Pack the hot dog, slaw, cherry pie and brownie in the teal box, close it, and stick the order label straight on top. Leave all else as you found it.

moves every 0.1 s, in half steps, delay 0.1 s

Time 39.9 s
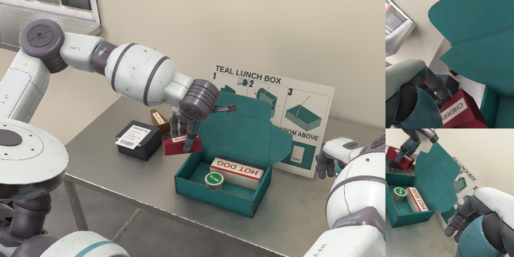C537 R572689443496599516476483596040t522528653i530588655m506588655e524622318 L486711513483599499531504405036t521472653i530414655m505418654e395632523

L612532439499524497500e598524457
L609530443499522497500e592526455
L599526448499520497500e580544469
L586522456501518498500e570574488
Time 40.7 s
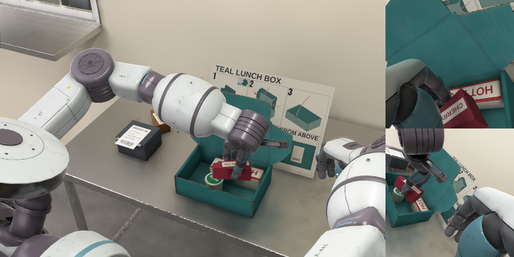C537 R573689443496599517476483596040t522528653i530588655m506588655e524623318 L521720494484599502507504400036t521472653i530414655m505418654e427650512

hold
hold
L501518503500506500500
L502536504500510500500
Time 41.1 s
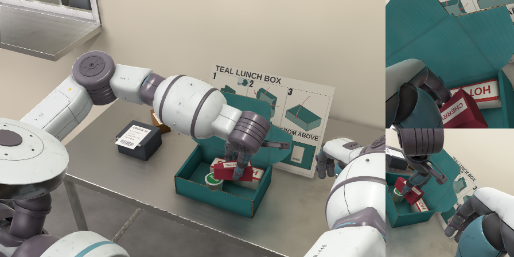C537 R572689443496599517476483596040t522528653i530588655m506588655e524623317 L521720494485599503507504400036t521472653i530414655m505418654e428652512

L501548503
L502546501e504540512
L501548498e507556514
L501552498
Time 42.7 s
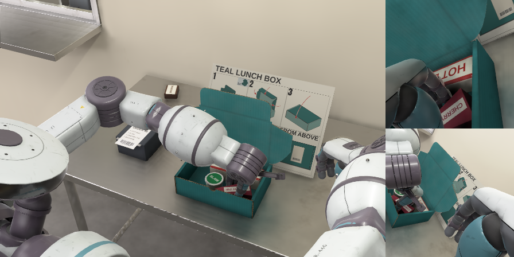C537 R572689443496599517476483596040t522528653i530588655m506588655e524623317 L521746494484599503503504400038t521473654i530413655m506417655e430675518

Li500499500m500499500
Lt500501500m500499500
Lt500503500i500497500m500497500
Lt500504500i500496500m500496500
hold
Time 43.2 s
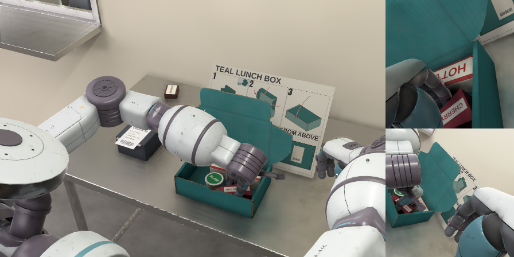C537 R572689443496599517476483596040t522528653i530588655m506588655e524623318 L521746494485599503503504400043t521476654i530410655m506414655e430675518

Lt500503500i500499500
hold
Lt500503500
L501496498t500503499
L500480500
L500460500
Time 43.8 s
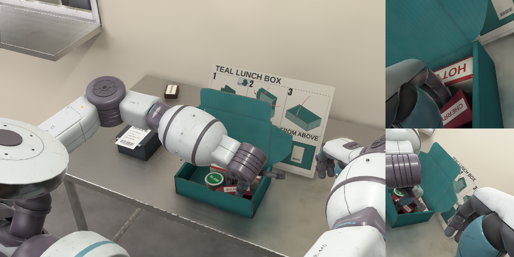C537 R572689443496599517476483596040t522528653i530588655m506588655e524623318 L521746494484599503503504400048t521478654i530408655m506412655e430675518

L498438499
L498430499e492460497
L500436500t500499501m500499500e493460496
L500454500t500496501m500497500
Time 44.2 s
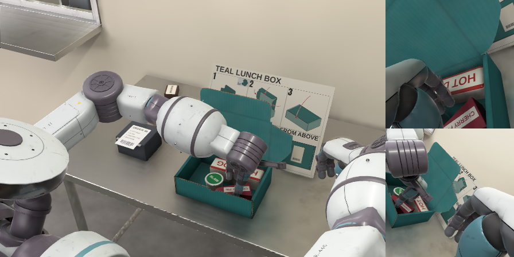C537 R572689443496599517476483596040t522528653i530588655m506588655e524623317 L521734494485599503503504400049t521480653i530408655m506412655e429669517

L500476500t500495500
Li500501500
L502500501
hold
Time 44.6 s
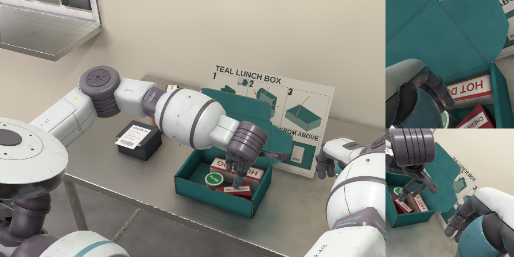C537 R572689443496599517476483596040t522528653i530588655m506588655e524623317 L521728494485599503503504400046t521476653i530409655m506409655e429666517

L497498501t500501500i500499499m500499499
L478494505499502497500t500505500i500495499m500495499e478478512
L456490512t500508500i500492500m500492500e457446518
L428482522501502496500t500511500i500489500m500490500e429416525
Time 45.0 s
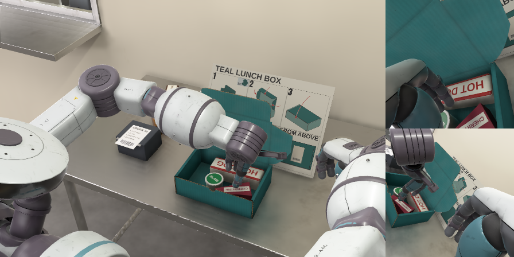C537 R573689443496599517476483596040t522528653i530588655m506588655e524623317 L520728494485599503502504400048t521476653i530408654m506408654e427664518

L408476528499502494500t500511500i500489500m500489500e406398527
L390472540497502493500t500511500i500489500m500489500e385420540
L382468552497502493500t500511500i500490500m500489500e368450552
L379472564496502495500i500493500e356478559
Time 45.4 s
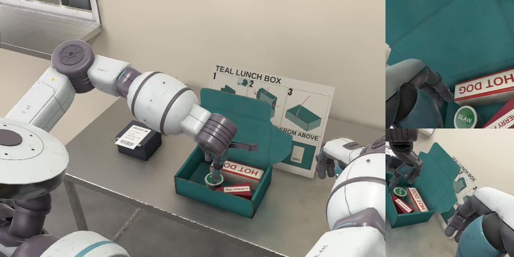C537 R572689443496598517476483595040t522528653i530588655m506588655e524623317 L503724500489599504500504400075t521489653i530394655m506394654e409647524

L382476574496504495500e352492554
L390478583496504495500e349502547
L397480591498502496500e353508538
L408482600498502496500e361528533
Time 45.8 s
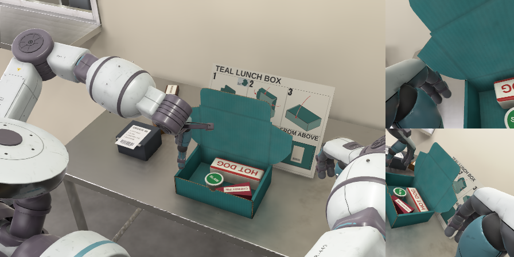C537 R572689443496598517476483595040t522528653i530588655m506588655e524623317 L479718515494600502498502400089t521497653i530387655m506387654e379644535

L419486609498502496500
R502500501499500502500 L430492617
L439494622499500497500e400524506
R500502500 L451496626e414524503
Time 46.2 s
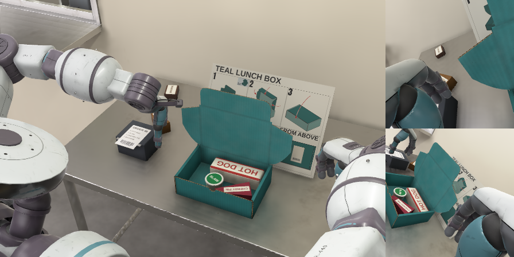C537 R572688443496598517476483596040t522528653i530588655m506588655e525623318 L460715540497600500496500400090t521497653i530387655m506387654e347651541

L459498628501500496500e428524501
R500500500 L468504632501502496500e446530503
L478506636501502496500e460526503
L487510637499502494500e476524504
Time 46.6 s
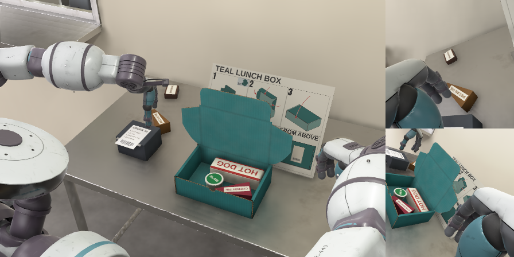C537 R572689443496598517476483596040t522528653i530588655m506588655e524623318 L452715567499600499495499400090t521497653i530387655m506387654e335657542

L492516636500502493500e487528506
L499516636501504491500e497530508
L507520636501504491500e515528510
L513522637501504491500e528528511
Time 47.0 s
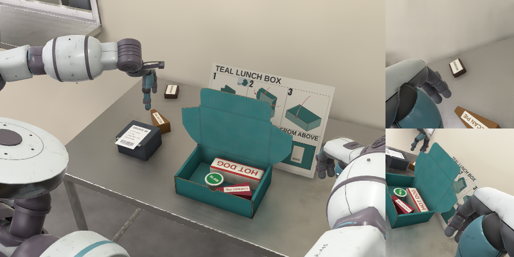C537 R572689443496599517476483596040t522528653i530588655m506588655e525623318 L451718591502600497493497400090t521497653i530387655m506387654e333661543

L518526634499504490500e543532514
L521526631499502490500e553532513
L526526627501502491500e563536513
L528524614501504491500e568530509
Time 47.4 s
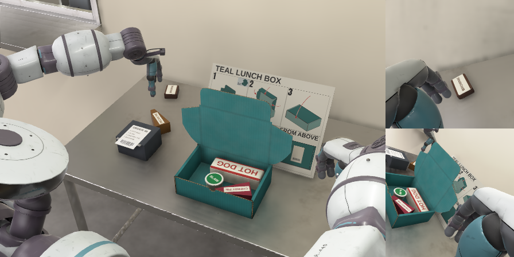C537 R572689443496599516476483596040t522528653i530588655m506588655e524623318 L453723619507600494490495401090t521497653i530387655m506387654e342667545

L525524597501504491500
L521516574503502492500
L516514549
L511506524502500497500
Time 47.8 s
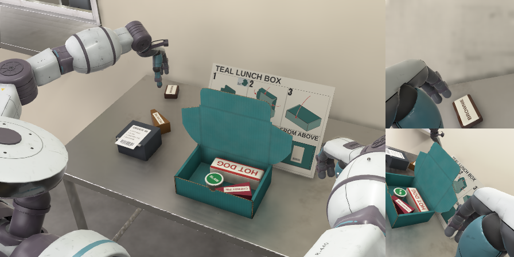C537 R572689443496599516476483596040t522528653i530588655m506588655e525622318 L458728641512599493487494401090t521497653i530387655m506387654e357674547

L507500507
hold
hold
hold
